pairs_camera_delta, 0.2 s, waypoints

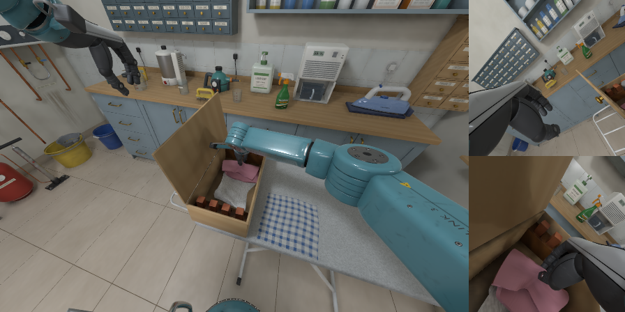R 28 27 653, -2 76 65, 30 -61 73, 0, tips 16 42 123, 21 58 124, 5 56 124. L -250 -171 369, 3 57 82, -10 82 -57, 30, tips 15 -24 124, 21 -69 126, 4 -69 126. Base. Head 6 43. Camera 1396, 0 -73 -68

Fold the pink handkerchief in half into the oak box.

R: position x=+1 y=+12 z=+16 rotation rx=+5.5 ry=+1.2 rz=-1.3 thumb thumb_x=+2 thumb_y=+18 thumb_z=-8 index index_x=+0 index_y=-12 index_z=-4 middle middle_x=+0 middle_y=-5 middle_z=-2 | L: position x=+0 y=+1 z=+0 rotation rx=-0.3 ry=+0.2 rz=+0.4 grip=-1 thumb thumb_x=+0 thumb_y=+0 thumb_z=+0 index index_x=+0 index_y=+1 index_z=+0 middle middle_x=+0 middle_y=+0 middle_z=+0 | base forward=+0 left=+0 turn_left=+0.0 | head pan=-0.4 tilt=+0.1
